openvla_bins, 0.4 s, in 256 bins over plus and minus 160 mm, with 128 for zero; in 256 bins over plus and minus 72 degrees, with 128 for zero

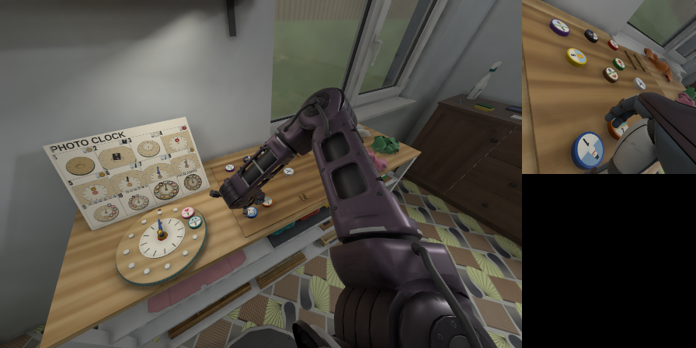R -36 114 620, 0 74 68, 41 -62 67, 63, tips 12 1 105, 20 77 105, 5 77 105, -9 34 55, -18 33 50. Base. Camera 556, 0 -74 -67

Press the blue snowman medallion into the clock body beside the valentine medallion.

128 136 136 128 128 128 173 128 131 128 128 123 128 128 124 128 128 128 128 128 128 128 128 128 128
